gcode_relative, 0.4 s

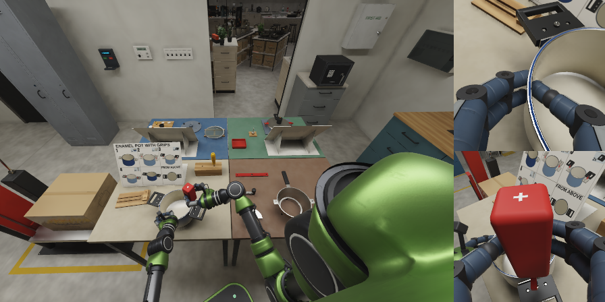R 537 -91 1161, 79 45 -41, 49 -87 -2, 36, tips 0 -28 145, 12 25 146, -12 25 145. L 595 74 982, 79 21 -58, 26 -97 0, 0, tips 0 8 145, 12 -6 146, -12 -7 146. Base. Camera 104 -41 1848, 61 -35 -71, -50 -87 0

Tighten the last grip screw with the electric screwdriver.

T1 G91 G1 X0.0 Y-0.2 Z-4.2 A0.0 B0.0 C0.0 S21.1
T1 M100 (middle) 0.0 0.9 1.8
